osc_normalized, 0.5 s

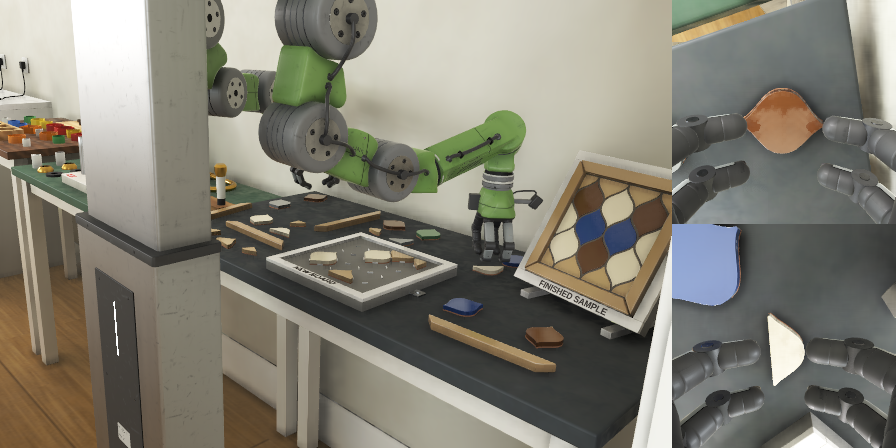R 507 -235 29, 0 0 -100, -67 -74 0, 28, tips 18 -22 131, 18 22 131, -18 22 131, -18 -22 131. L 606 413 36, 0 0 -100, 95 -30 0, 47, tips 18 32 131, 18 -31 131, -18 -31 131, -18 31 131. Base. Camera -559 -920 463, 65 70 -29, 74 -68 3

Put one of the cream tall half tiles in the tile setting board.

[0.007, -0.002, -0.137, 0.000, -0.001, 0.027, 0.56, 0.000, 0.000, 0.000, 0.000, 0.000, 0.000, 0.000, 0.000, 0.000, 0.000, 0.000, 0.000, 0.000, 0.000, 0.000, 0.000, 0.000, 0.000, 0.26, 0.000, 0.000, 0.000, 0.000, 0.000, 0.000, 0.000, 0.000, 0.000, 0.000, 0.000, 0.000, 0.000, 0.000, 0.000]
